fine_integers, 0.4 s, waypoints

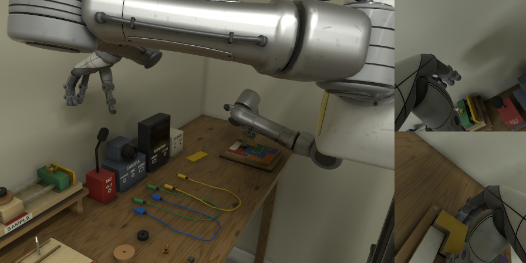R 418 -546 42, 0 0 -100, -8 -100 0, 54, tips 13 14 134, 26 84 135, 7 84 135, -11 47 60. L 679 80 330, 0 0 -100, -100 0 0, 104, tips 9 10 133, 25 -112 135, 6 -113 135, -11 -113 131. Base. Camera 107 721 621, 37 -84 -40, -91 -42 6
41837,-54647,4191,-31350,1182,0,5384,1257,1392,13397,2573,8387,13535,747,8404,13528,-1077,4686,6023,67914,8012,32958,22219,-22203,-38,10370,877,988,13310,2491,-11247,13484,645,-11253,13532,-1139,-11329,13127,0,0,0

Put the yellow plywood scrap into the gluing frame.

41820,-54655,3337,-31355,1179,-7,3932,1358,3599,13096,2468,7379,13380,608,7290,13232,-1076,4693,6022,67922,8037,32952,22222,-22206,-21,10370,877,988,13310,2492,-11248,13484,645,-11252,13532,-1140,-11329,13127,-8,-7,1
